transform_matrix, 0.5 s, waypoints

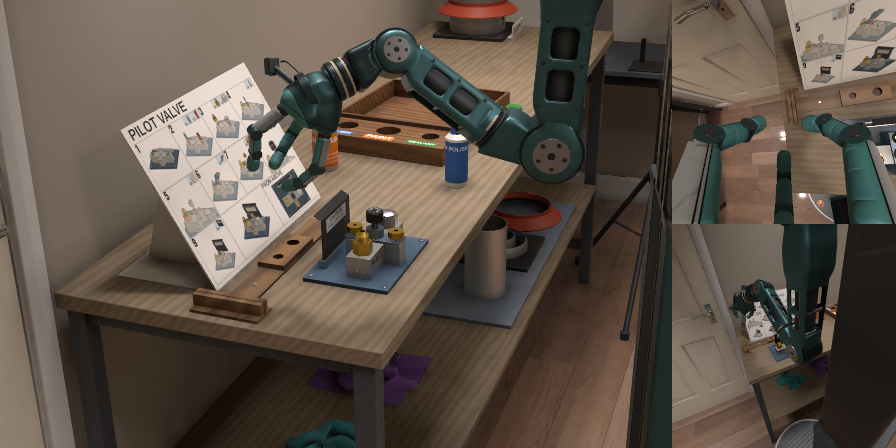R 488 42 1090, 54 6 -84, -67 -57 -47, 48, tips 0 -33 152, 28 16 152, -28 16 152. Base. Camera 125 1449 1636, 17 -90 -40, -98 -18 -3
matrix: 0.508 -0.671 0.540 0.488 -0.818 -0.572 0.059 0.042 0.270 -0.472 -0.839 1.090; gripper: 0.048; thumb: 0.000 -0.033 0.152; index: 0.028 0.016 0.152; middle: -0.028 0.016 0.152
base: 0.000 0.000 0.000

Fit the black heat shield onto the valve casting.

done
